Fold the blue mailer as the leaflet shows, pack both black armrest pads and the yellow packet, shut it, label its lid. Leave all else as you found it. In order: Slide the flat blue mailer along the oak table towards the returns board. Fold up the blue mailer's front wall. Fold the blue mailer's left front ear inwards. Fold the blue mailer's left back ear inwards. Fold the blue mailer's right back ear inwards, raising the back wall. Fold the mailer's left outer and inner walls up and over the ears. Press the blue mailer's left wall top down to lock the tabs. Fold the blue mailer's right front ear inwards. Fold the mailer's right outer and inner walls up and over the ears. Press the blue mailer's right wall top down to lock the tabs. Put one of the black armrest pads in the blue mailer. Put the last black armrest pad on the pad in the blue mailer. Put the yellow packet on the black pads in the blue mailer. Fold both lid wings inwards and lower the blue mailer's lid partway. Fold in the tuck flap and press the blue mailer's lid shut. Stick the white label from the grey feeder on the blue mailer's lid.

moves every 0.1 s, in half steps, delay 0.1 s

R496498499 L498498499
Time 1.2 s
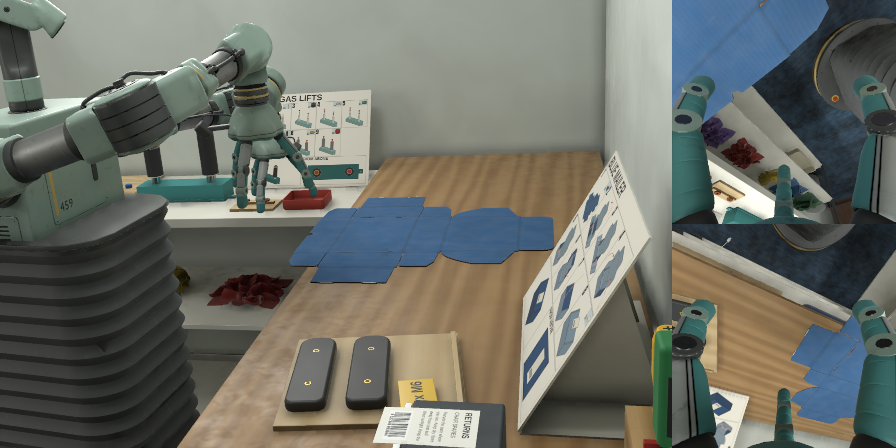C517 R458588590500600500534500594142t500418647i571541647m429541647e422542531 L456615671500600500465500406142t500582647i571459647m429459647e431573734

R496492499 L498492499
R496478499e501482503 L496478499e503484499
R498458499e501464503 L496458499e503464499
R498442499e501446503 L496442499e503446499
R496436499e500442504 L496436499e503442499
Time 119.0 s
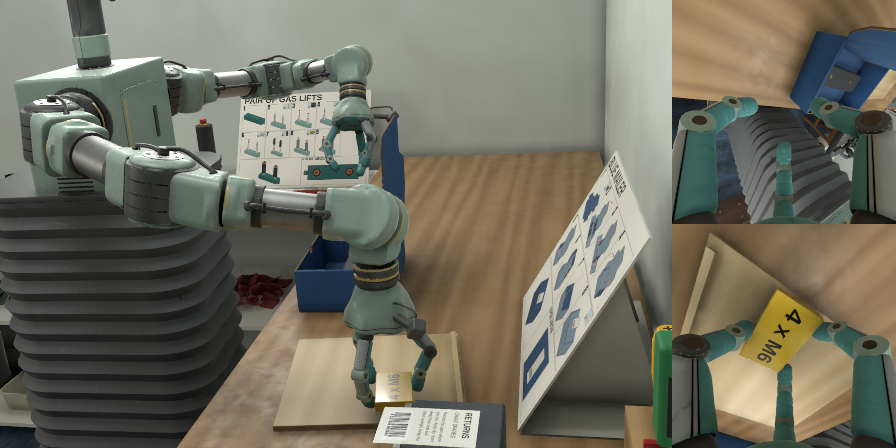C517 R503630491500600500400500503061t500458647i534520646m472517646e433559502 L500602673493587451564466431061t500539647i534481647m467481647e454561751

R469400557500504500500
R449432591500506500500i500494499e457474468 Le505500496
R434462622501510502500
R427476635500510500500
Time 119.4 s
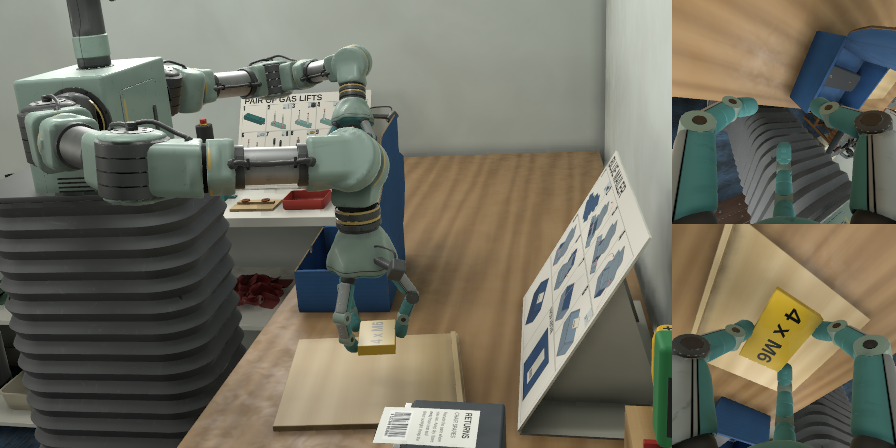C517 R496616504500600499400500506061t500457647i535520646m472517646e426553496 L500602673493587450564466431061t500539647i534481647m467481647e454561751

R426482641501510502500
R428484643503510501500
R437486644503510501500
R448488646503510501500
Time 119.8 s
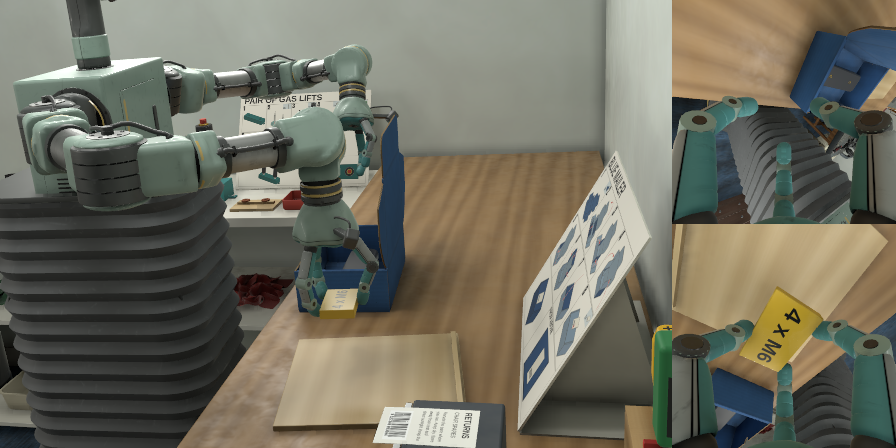C517 R486614525500600499401500511061t500457647i535520646m472517646e422552494 L500602673493587450564466431061t500539647i534481647m467481647e454561751

R466492649
R484494651501506502500
R503496653
R519498654502504499500
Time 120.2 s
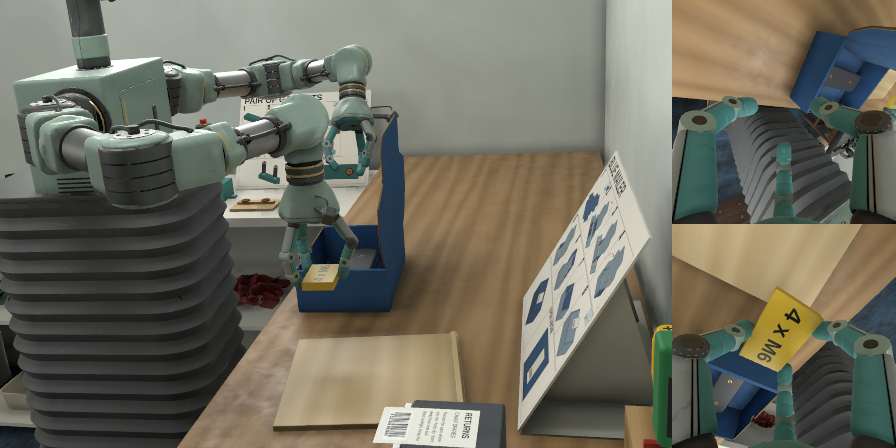C517 R481613554500600499401500516061t500457647i535520646m472517646e434554502 L500602673493587451564466431061t500539647i534481647m467481647e454561751

R529500655502504499500
R533500653
R536500655
R538500654500502500500
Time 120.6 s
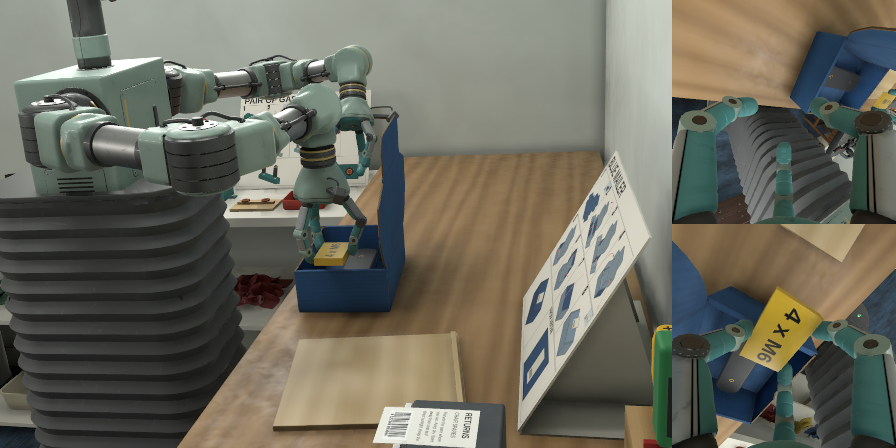C517 R486613577500600500402500517061t500457647i535520646m472517646e447556515 L500602673493587451564466431061t500539647i534481647m467481647e454561751

R536504650
R532514639
R521550600501502497500
R511584557
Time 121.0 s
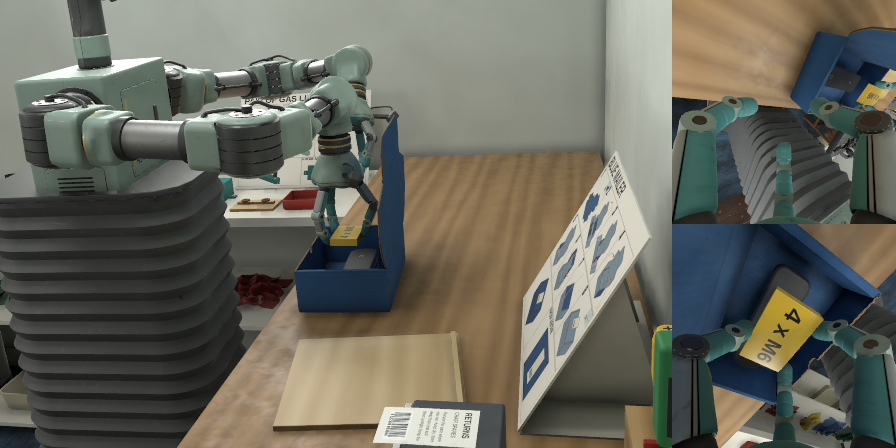C517 R493616605499600499402500518061t500457647i535520646m472517646e462558541 L500602674493587450564466431061t500539647i534481647m467481647e454561751

R503594520
R499578503502500499500
R497546499
hold
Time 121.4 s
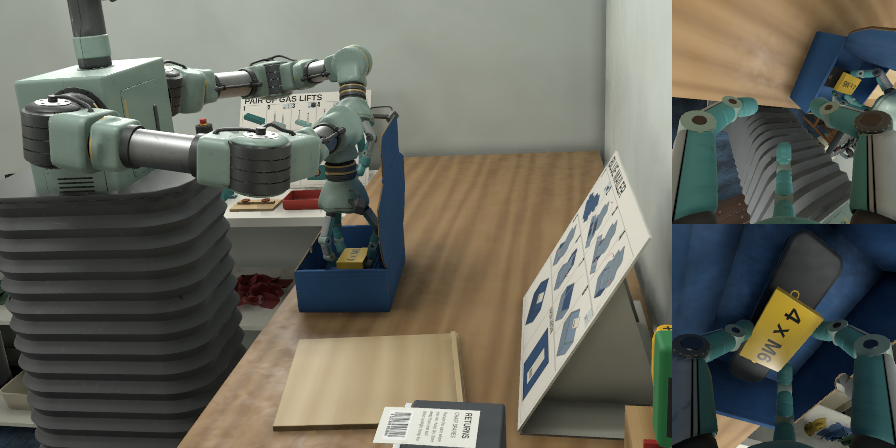C517 R493630607500600500402500519061t500457647i535520646m472517646e462568544 L500602673493587451564466431061t500539647i534481647m467481647e454561751

hold
hold
hold
hold
hold
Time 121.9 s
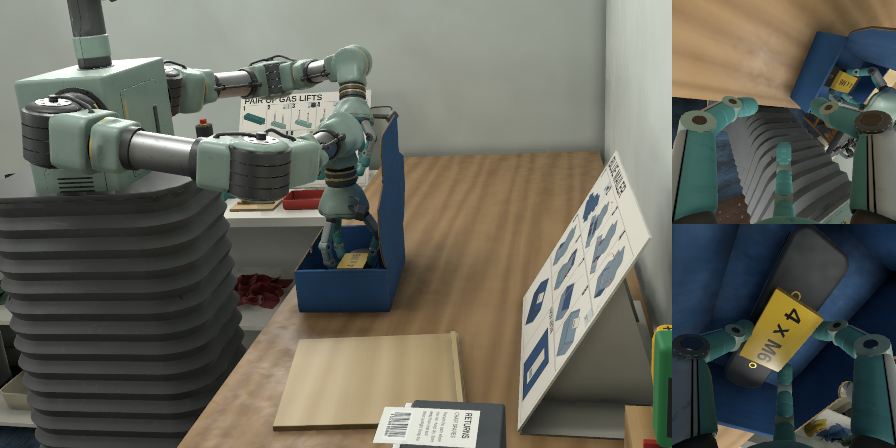C517 R493631608500600500402500519061t500457647i535520646m472517646e462568544 L500602673493587450564466431061t500539647i534481647m467481647e454561751

R499496496
R500496494
hold
hold
hold
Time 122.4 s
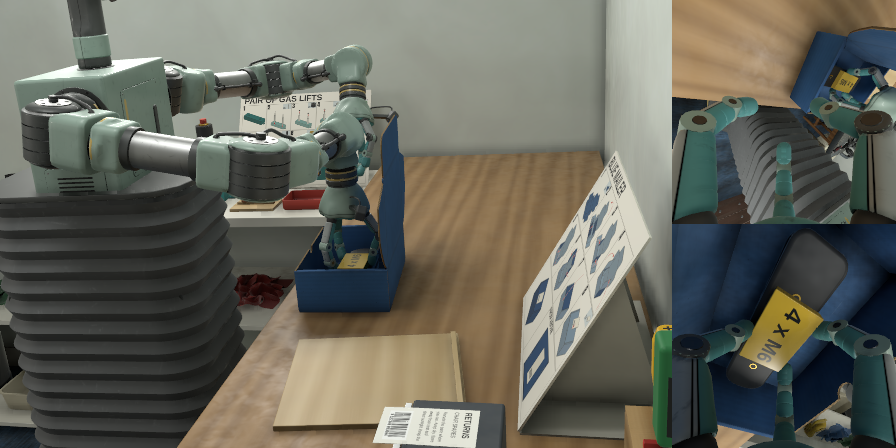C517 R494631607500600500402500519061t500457647i535520646m472517646e462568544 L500602673493587450564466431061t500539647i534481647m467481647e454561751

Ri499496500m505493498
Rt500506499i500497500m502495499
Rt500499500i501500500m499500500
Rt500498500i501501500m498500500
Rt500497500i503501500m497501500
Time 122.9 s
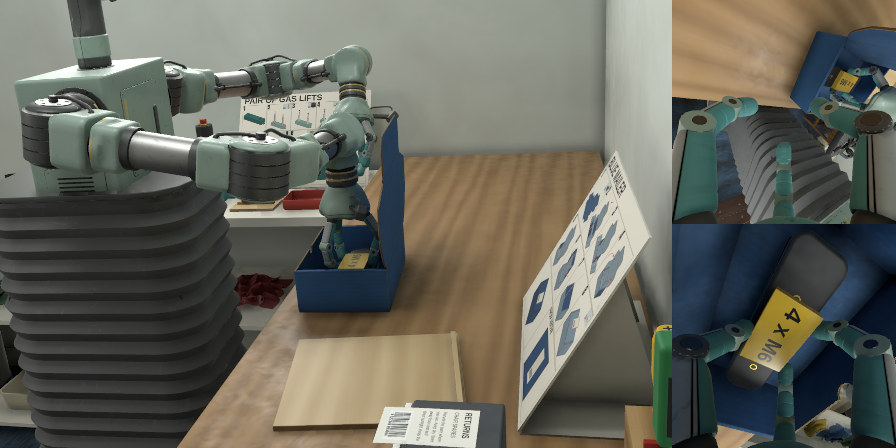C517 R494631607500600500402500519063t500456647i535520646m472518646e462568544 L500602673493587450564466431061t500539647i534481647m467481647e454561751

Rt500497500i504502500m496501500
Rt500492500i508504500m487506500
Ri507504500m486507500
Rt500497500
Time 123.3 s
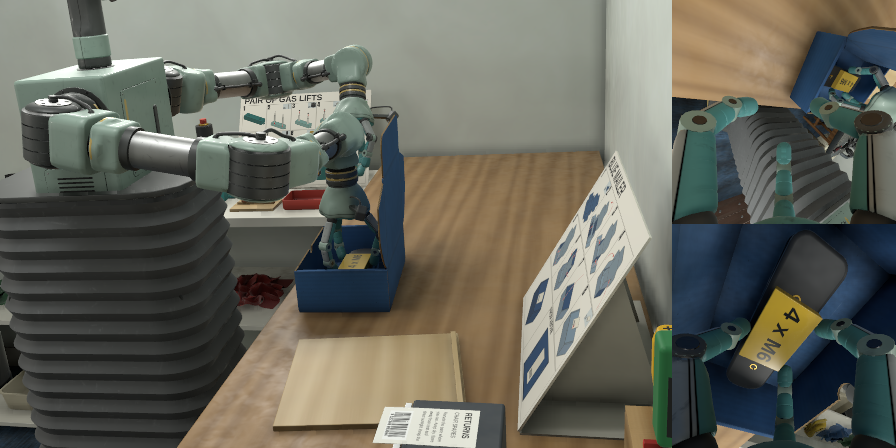C517 R494631607500600500402500519072t500452647i539522646m467520646e462568544 L500602673493587450564466431061t500539647i534481647m467481647e454561751

Rm494503500
hold
hold
R497452499t500505499i495497500m505497500e502482499
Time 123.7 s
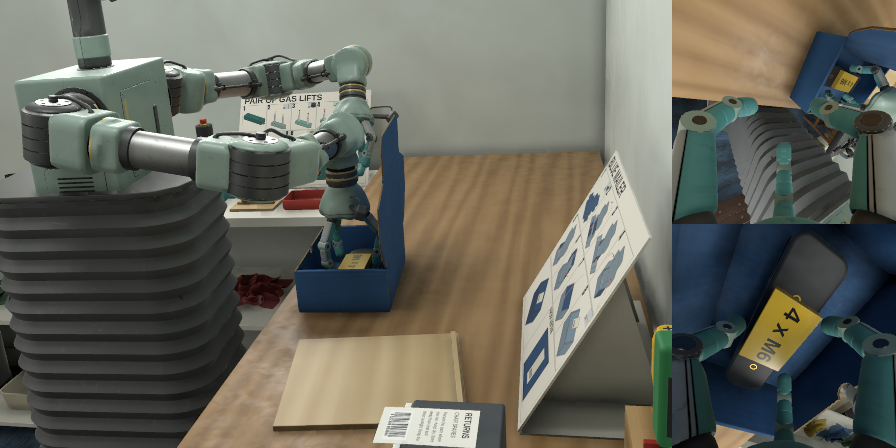C517 R494631607500600500402500519086t500448647i544525646m456526646e462568544 L500602673493587450564466431061t500539647i534481647m467481647e454561751

R496410495t500512499i490494500m510494500e504452494
R494388475503496497500t500508500i494497500m506496500
R485406450508492497500t500508499i490494498m510494498
R479434414513486495500t500502500i498499500m502498500
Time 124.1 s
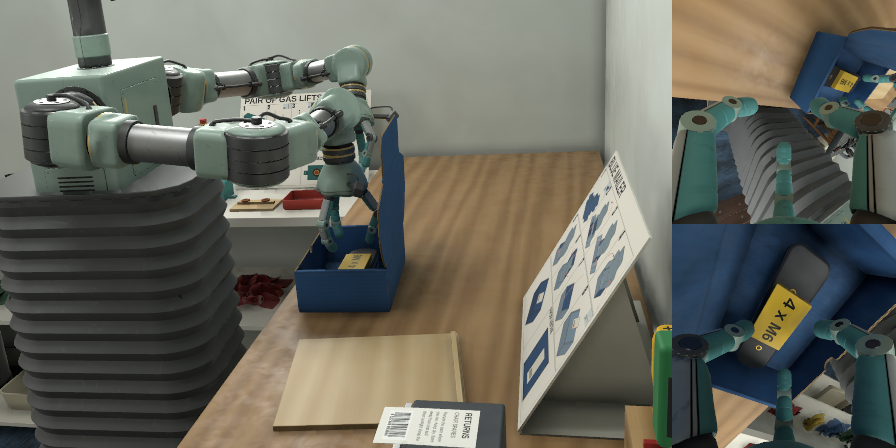C517 R493618605501600501402501518069t500458646i537521646m463521646e462562542 L500602673493587450564466431061t500539647i534481647m467481647e454561751

R474458386517480494500t500507499i491495499m509495499
R470472369518478492500t500517496i481489494m519489494
R469480365520476491500t500503500i496498500m504498500 L501496496
R468480367520476491500t500495502i507504502m493504502 L518492485
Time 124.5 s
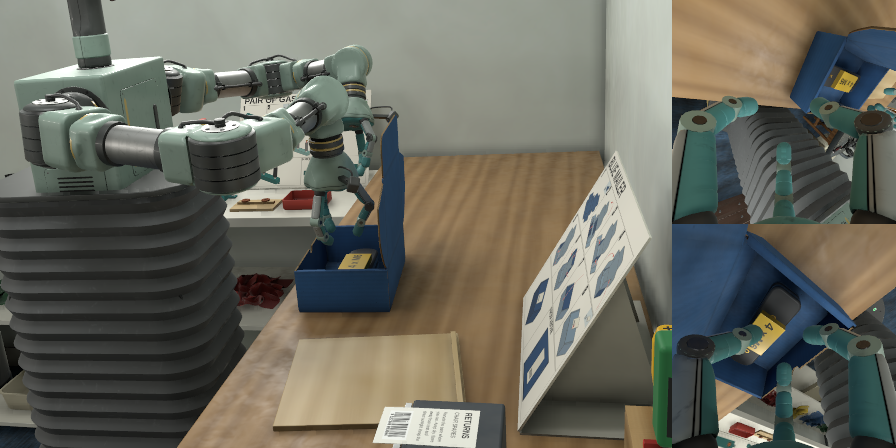C517 R489610584505599512400504505037t500471644i522512643m478513643e449558517 L500602673493587450564466431061t500539647i534481647m467481647e454561751

R468480367520476491500t500490503 L540488474498500501500
R469480367518478492500 L557484462
R472480368518478492500 L561484456496500501500
R487478380520476489500 L561482456
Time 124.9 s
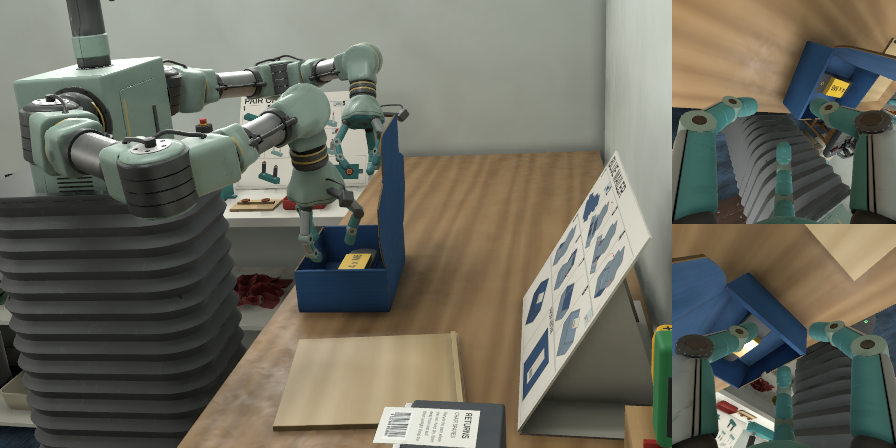C517 R484608564507597523401509493061t500461647i533519646m467519647e434559502 L507600669492586450565466432061t500539647i534481647m467481647e459561747

R506474399521474487500 L559482457496500499500
R536468433522470484500 L560484459
R567464460521468482500 L562484458
R596460491522466478500 L559486457497498499500
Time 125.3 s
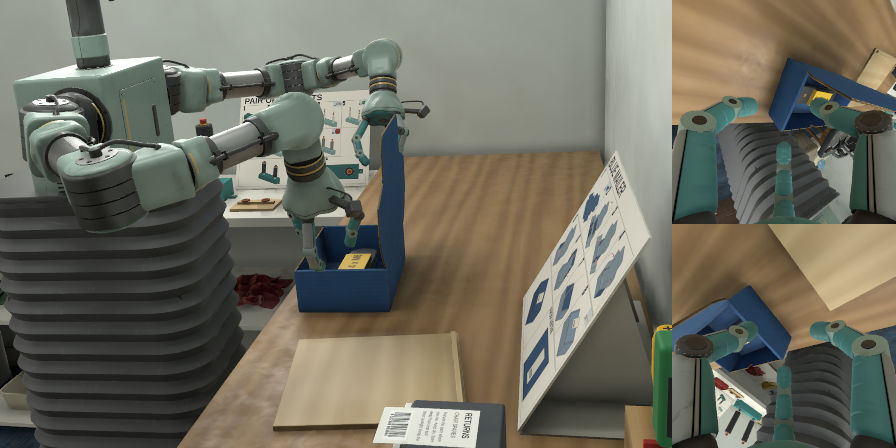C517 R488602548510592538405520477062t500461647i533519646m467519647e421558493 L519597660492585448564464432061t500539647i534481647m467481647e470560735

R613462508522466478500 L554488454496498499500
R605468528518470479500 L540494449
R586480541515476482500 L523500444
R554494560509486489500 L505506435
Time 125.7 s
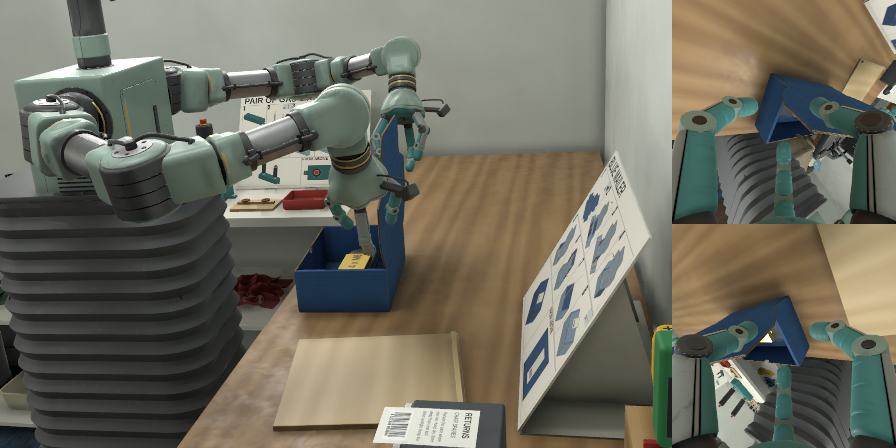C517 R507597551512585551413534464062t500461647i533519646m467519647e432558501 L527597652492584446565463433061t500539647i534481647m467481647e476560725

R531508574 L493512429
R518516585 L484516423
R513520582 L483518425
R509514558 L489512449
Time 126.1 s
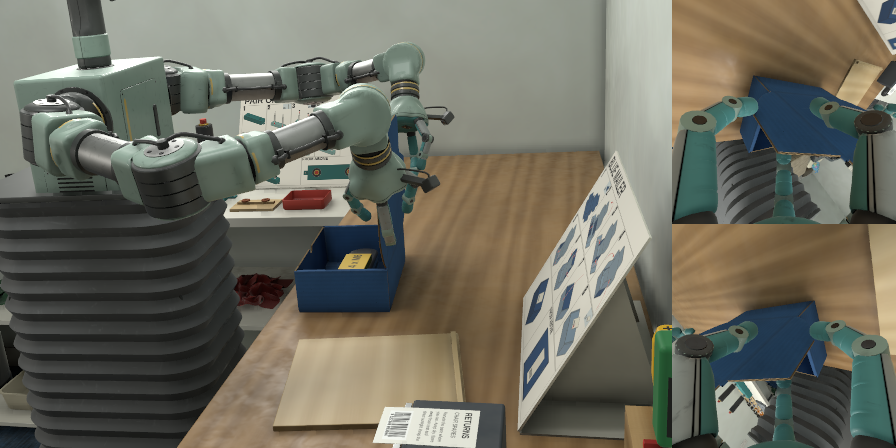C517 R512599562513584553415537462062t500461647i533519646m467519647e438560506 L526599641493584446565463433061t500539647i534481647m467481647e479561720

R504506530 L493504473
L496498493
hold
hold
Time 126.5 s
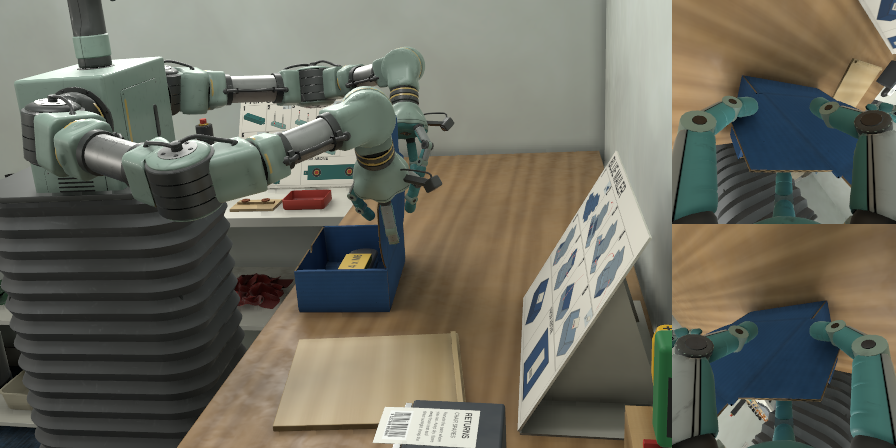C517 R513600568513584553415537462062t500461647i533519646m467519647e441561509 L526600635493584446565463433061t500539647i534481647m467481647e480563717

hold
hold
R496498501
R497498503 L499498503
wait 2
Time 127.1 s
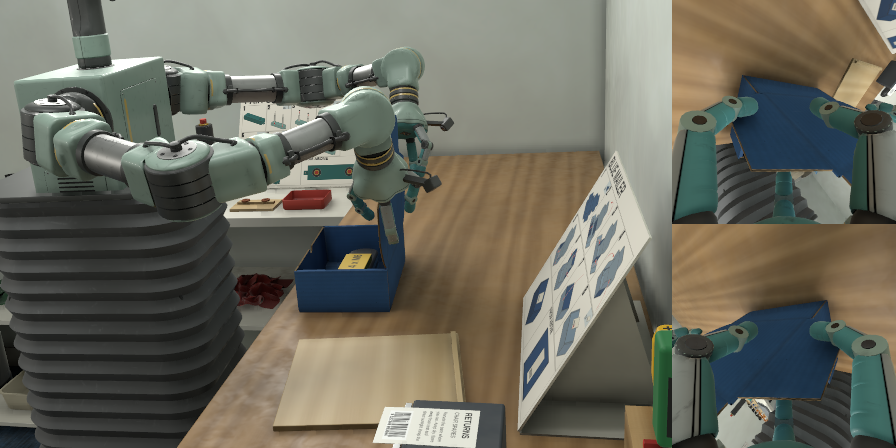C517 R513601568513584553415537462062t500461647i533519646m467519647e441561509 L526600636493584446565463433061t500539647i534481647m467481647e480563717

hold
hold
R500498500492516509500 L499498498513484506500
R502500499483532518500 L501500496523470513500
R503500501475544527500 L504500492533458516500
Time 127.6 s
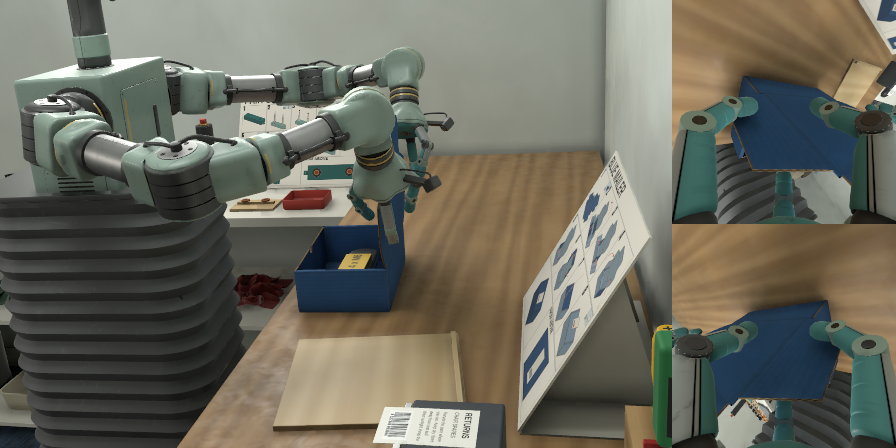C517 R513601568513585551413534465062t500461647i533519646m467519647e442560510 L526601636493586449568466435061t500539647i534481647m467481647e481561715

R503502501474546530500 L504502494536454517500
R502502499476548529500 L502500495532452519500
R499502498482550529500 L499500498526450521500
R493500498496552525500 L495500504513450521500
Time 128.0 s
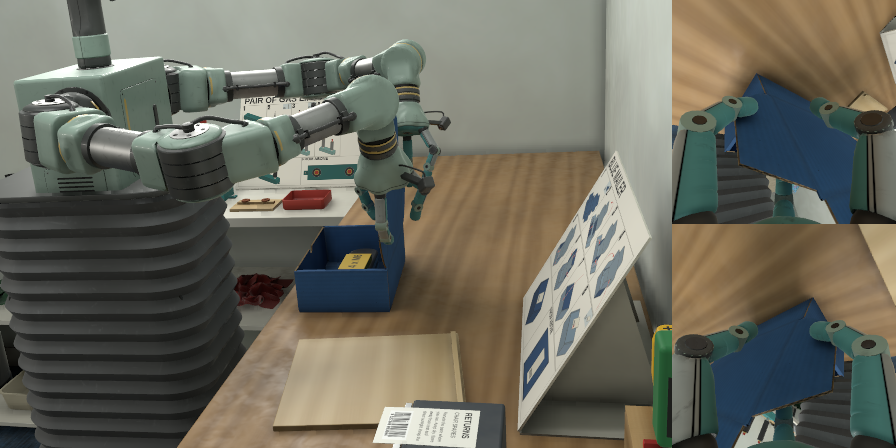C517 R514602568509593535402514488062t500461647i533519646m467519647e447555514 L527602635495593465586486452062t500539647i534481647m467481647e484556709

R487498498509550520500 L489500506499450522500
R482498498524548515500 L484500510482450523500i499499500
R480498498534546512500 L482500508472452524500
R481500500535548509500i499502500 L481500506470452523500m499501500
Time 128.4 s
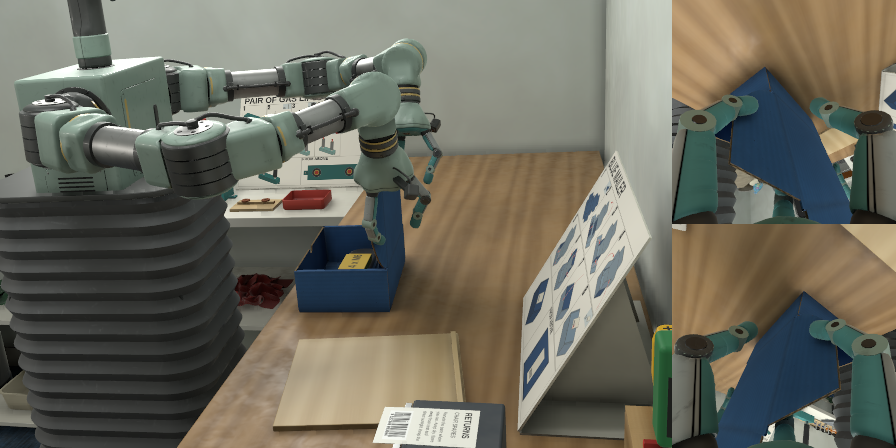C517 R512602567508592538402502517062t500461647i535518646m467521647e444558511 L526602636493592462598498479062t500539647i535482647m467479647e482560712

R480502503532552508500m499497500 L480502505475450519500i498498500m499502500
R479502507524556502500 L477500501480444511500i498497500e474554541
R477500512515558499500i498503501 L474500498488442502500e471552539
R476496517504560494500i498504501m498496500e467536477 L473498494494440494500m499503500e475540532
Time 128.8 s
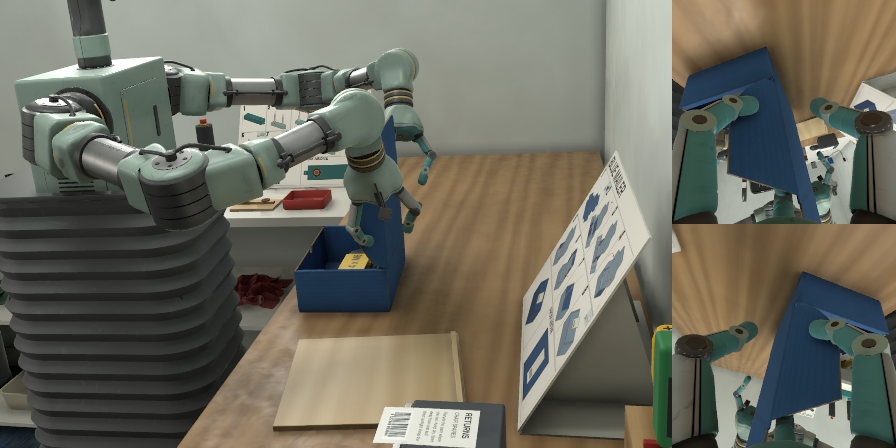C517 R510602568516586549409493542062t500461647i535518646m467521647e438565507 L523602637497586449600507505062t500539647i534482646m467479647e479567719

R477494520497562491500 L473496490499440490500i498496500
R480494528494562487500 L473494482502440487500
R484492533493556485500i498505500 L471492476501446485500m498501500
R488488534497528484500 L476486474496472482500
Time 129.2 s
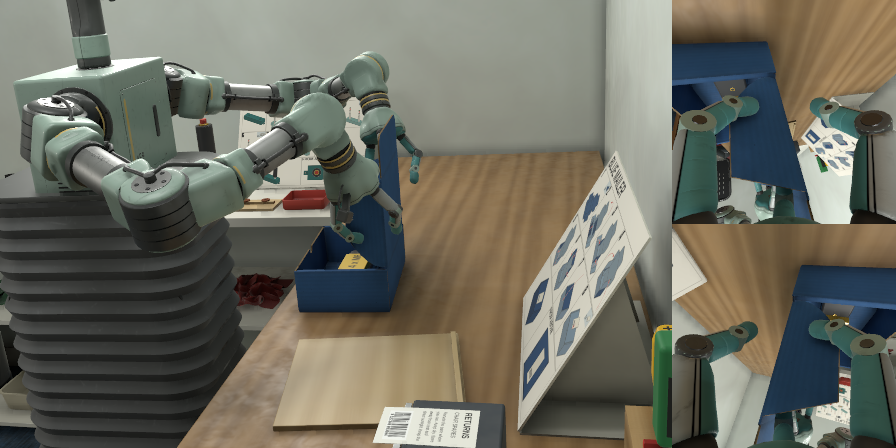C517 R506602571539584537433498574061t500461647i534518647m467518647e433570503 L519602635522584451590502543061t500539647i534482646m466482647e475572724

R494480527500498481500m498500500 L483480476492502482500i498496501m499499500
R499472522501468478500 L492472482489532480500i498496500m500499500
R501466516502454476500i497504499m500502500 L495468485490548478500i497496500m501499500
R500466513502446474500 L496466489490554476500
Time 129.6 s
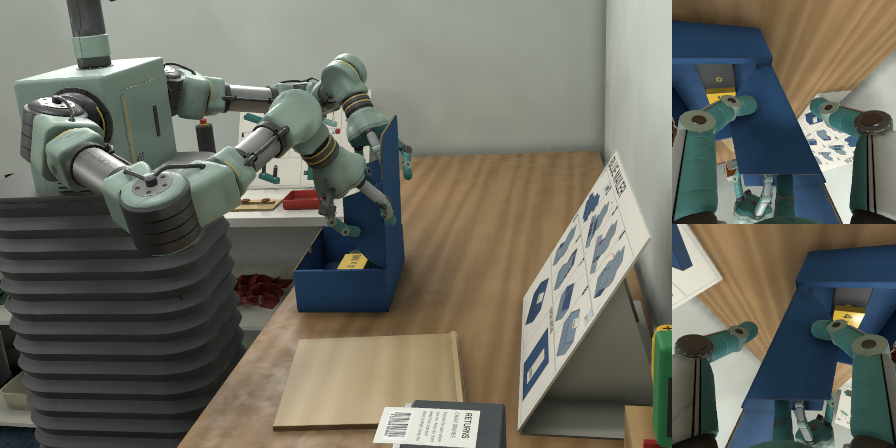C517 R506599575548579538432506573064t500461647i535521647m465518647e432570502 L517599631530579447591494541063t500539647i536480647m466481647e474573725

R499468511499444473500i496502499 L494466489492556475500
R495470510495444472500 L491468492493554473500i496499499
R492470509492446471500i495499499 L489470493496554470500i495500499
R491468510492448469500 L488470496497552467500
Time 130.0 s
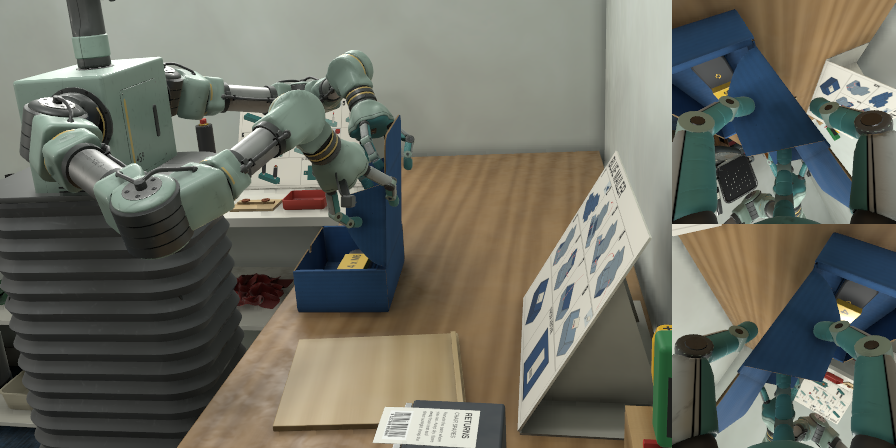C517 R506594577544573552414519547064t500461647i535523647m466519647e430570501 L516593629522573435598480511064t500539647i535478647m466481647e472573727

R488472508492450469500i495498499 L486472496497552467500i495501499
R480482511490454472500i495497500 L478482499499546471500i495502499
R470494510492460475500 L469494502498540475500i496503499
R461504511492466477500i496497500 L457506504499534477500
